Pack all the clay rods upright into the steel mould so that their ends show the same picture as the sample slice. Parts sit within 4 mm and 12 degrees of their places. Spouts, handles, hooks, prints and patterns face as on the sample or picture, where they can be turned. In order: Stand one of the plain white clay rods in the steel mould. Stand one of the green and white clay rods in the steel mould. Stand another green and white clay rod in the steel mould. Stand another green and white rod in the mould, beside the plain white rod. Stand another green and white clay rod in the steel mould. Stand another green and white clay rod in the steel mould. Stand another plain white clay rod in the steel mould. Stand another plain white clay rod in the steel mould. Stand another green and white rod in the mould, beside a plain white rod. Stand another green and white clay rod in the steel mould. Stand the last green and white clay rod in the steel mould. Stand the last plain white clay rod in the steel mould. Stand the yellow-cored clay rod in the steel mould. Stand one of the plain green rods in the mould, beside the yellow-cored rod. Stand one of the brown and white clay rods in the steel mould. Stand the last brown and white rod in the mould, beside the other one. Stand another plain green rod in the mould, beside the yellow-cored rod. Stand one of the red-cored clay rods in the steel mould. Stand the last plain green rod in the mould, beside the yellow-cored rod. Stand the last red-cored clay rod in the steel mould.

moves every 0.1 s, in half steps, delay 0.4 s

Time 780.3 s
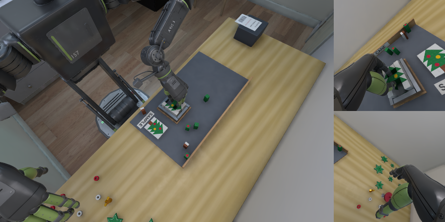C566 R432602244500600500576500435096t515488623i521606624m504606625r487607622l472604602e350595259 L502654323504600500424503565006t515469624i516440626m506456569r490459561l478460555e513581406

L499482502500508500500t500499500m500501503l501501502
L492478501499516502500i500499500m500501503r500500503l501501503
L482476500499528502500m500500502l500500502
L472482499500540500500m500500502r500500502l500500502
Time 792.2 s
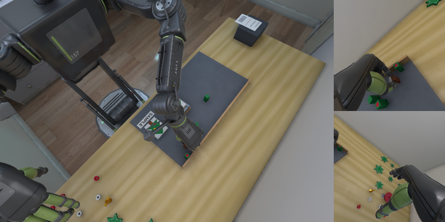C566 R432602244500600500576500435096t515488623i521606624m504606625r487607622l472604602e350595259 L511655279501600500425500566006t515469624i516440626m506456574r490459565l479461559e498586370

L489458531504500495500r500499498
L482454554504500495500
L474456576507500495500
L469464587507500495500e516448554
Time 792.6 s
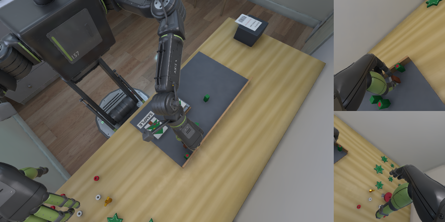C566 R432602244500600501576500435096t515488623i521606624m504606625r487607622l472604602e350595259 L511651280503600503425501566005t515468624i516441626m507456570r490459562l478460556e497582370

L465474592505500497500e514452554
L465480595505498497500e512458556
L468484594505498497500e511466555
L467490593507500498500e509472550
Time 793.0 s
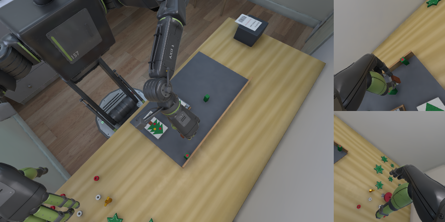C566 R432602244500600500576500435096t515488623i521606624m504606625r487607622l472604602e350595259 L506643294507600506425501566004t515468624i516441626m507456569r490459561l478460555e500572380

L468496589508500497500e507478543
L474502576507500495500e504484532
L480508560507498495500e501490520
L487510536505498497500e499496504
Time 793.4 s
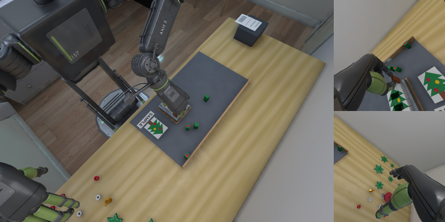C566 R432602244500600501576500435096t515488623i521606624m504606625r487607622l472604602e351595259 L499639314510599510424501565004t515468624i516441626m507456569r490459561l478460555e503563393

L491508519505500497500
L496504507504500498500
hold
hold
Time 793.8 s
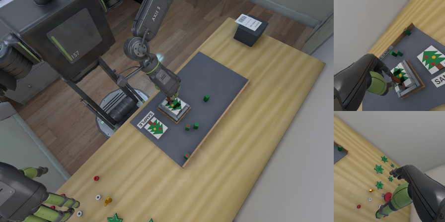C566 R432602244500600501576500435096t515488623i521606624m504606625r487607622l472604602e351596259 L495641326513598513424501565004t515468624i516441626m507456569r490459561l478460555e503561398

hold
L502498504500498497500
L503500503500496497500
L502506501500496497500
